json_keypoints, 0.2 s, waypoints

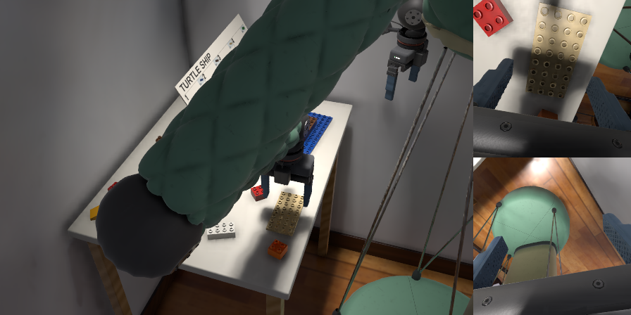R 320 -224 852, 0 0 -100, -1 -100 0, 110. L 341 227 761, 0 0 -100, -92 -40 0, 85. Base. Camera -154 840 1548, 56 -52 -65, -71 -70 -5
{"right": {"points": [320.2, -224.1, 972.0, 320.5, -158.9, 852.1, 319.7, -288.9, 851.9]}, "left": {"points": [340.5, 226.6, 881.4, 292.4, 205.5, 761.4, 388.7, 247.8, 761.5]}, "base": [0.0, 0.0, 0.000]}

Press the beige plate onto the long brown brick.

{"right": {"points": [320.1, -223.9, 972.0, 320.3, -158.7, 852.2, 319.5, -288.7, 851.9]}, "left": {"points": [339.9, 225.6, 875.2, 291.7, 204.6, 755.1, 388.1, 246.8, 755.2]}, "base": [0.1, 0.0, 0.000]}
